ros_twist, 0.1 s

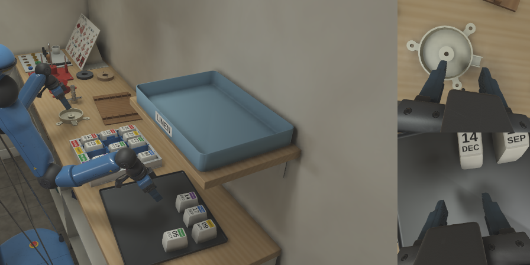R 522 -475 103, 49 -4 -87, -10 -100 0, 59. L 398 350 111, 39 0 -92, 0 -100 0, 55. Base. Camera 21 -1544 1141, 45 71 -54, 86 -51 6

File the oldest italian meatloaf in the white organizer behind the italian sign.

right_twist: {linear: {x: -0.007, y: -0.227, z: 0.001}, angular: {x: 0.00, y: 0.07, z: -0.05}}
right_gripper: {position: 0.059}
left_twist: {linear: {x: 0.000, y: 0.000, z: 0.000}, angular: {x: 0.00, y: 0.00, z: 0.00}}
left_gripper: {position: 0.055}
cmd_vel: {linear: {x: 0.000, y: 0.000}, angular: {z: 0.00}}
